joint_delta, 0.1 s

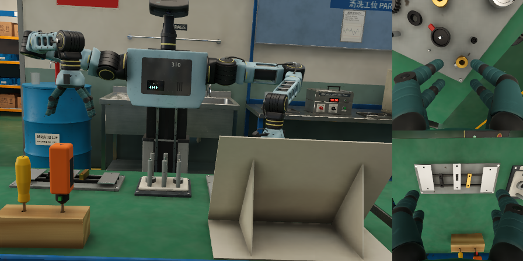R joints 134 72 -123 121 105 -91 -44, 391 -289 226, 0 0 -100, 0 100 0, 112, tips 19 -66 131, 19 66 131, -19 66 131, -19 -66 131. L joints 72 95 -90 124 -99 74 -119, 342 386 59, 1 0 -100, -87 -50 0, 40, tips 19 27 131, 19 -29 132, -19 -29 132, -19 29 132. Torso joints 740. Base. Camera 1563 62 415, -98 4 -19, 4 100 5

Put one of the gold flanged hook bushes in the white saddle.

R499499500499500501500500t500500500i500500500m500500500r500500500 L491515494506496493461496t500498499i500502499m500502499r500498499 B500500500
